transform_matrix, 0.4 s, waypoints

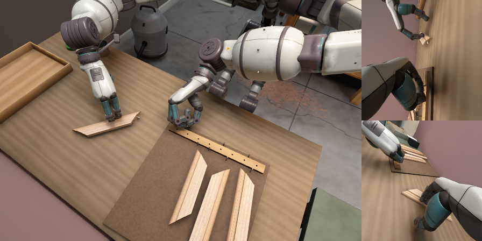R 818 -268 33, 1 5 -100, 61 79 4, 52, tips 21 21 153, 30 94 155, 6 94 154. L 751 -7 36, 51 49 -70, -77 63 -11, 0, tips 24 -49 132, 28 -66 135, 9 -54 88. Base. Camera 1097 162 640, -49 -28 -83, -53 85 3
right matrix: -0.789 0.614 0.007 0.818 0.614 0.788 0.049 -0.268 0.025 0.043 -0.999 0.033; gripper: 0.052; thumb: 0.021 0.021 0.153; index: 0.030 0.094 0.155; middle: 0.006 0.094 0.154
left matrix: -0.387 -0.766 0.514 0.751 -0.595 0.633 0.495 -0.007 -0.704 -0.114 -0.700 0.036; gripper: 0.000; thumb: 0.024 -0.049 0.132; index: 0.028 -0.066 0.135; middle: 0.009 -0.054 0.088
base: 0.000 0.000 0.000

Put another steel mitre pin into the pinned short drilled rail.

right matrix: -0.792 0.610 -0.034 0.817 0.610 0.792 -0.013 -0.270 0.019 -0.031 -0.999 0.002; gripper: 0.056; thumb: 0.021 0.022 0.153; index: 0.030 0.102 0.157
left matrix: -0.390 -0.766 0.511 0.755 -0.595 0.633 0.496 -0.008 -0.703 -0.111 -0.702 0.061; thumb: 0.024 -0.051 0.131; index: 0.029 -0.063 0.134; middle: 0.009 -0.054 0.081
